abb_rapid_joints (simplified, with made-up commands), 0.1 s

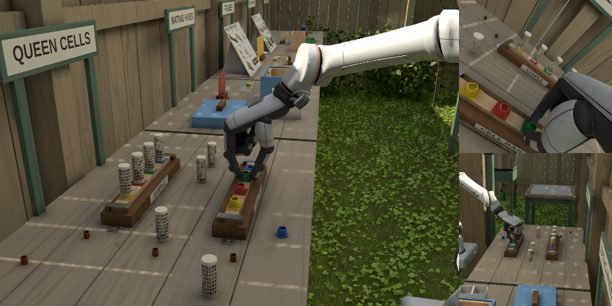R joints 35 -4 111 18 52 -67, 547 -212 61, 4 0 -100, 100 2 4, 4, tips 22 46 176, 23 82 178, 9 62 96, -14 59 85, -31 58 77. Torso joints 300. Camera 365 719 471, 21 -91 -36, -97 -23 0
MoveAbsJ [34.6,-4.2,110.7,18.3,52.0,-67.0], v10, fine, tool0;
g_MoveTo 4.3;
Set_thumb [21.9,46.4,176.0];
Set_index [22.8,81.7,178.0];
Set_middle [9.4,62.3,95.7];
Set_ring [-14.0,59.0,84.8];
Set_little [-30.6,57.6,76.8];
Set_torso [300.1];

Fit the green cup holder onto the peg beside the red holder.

MoveAbsJ [34.7,-4.3,110.5,18.3,52.4,-67.2], v20, fine, tool0;
g_MoveTo 0.0;
Set_thumb [22.2,53.1,174.5];
Set_index [23.8,74.9,176.1];
Set_middle [9.3,62.5,95.8];
Set_ring [-14.0,59.0,86.5];
Set_little [-29.9,57.1,77.7];
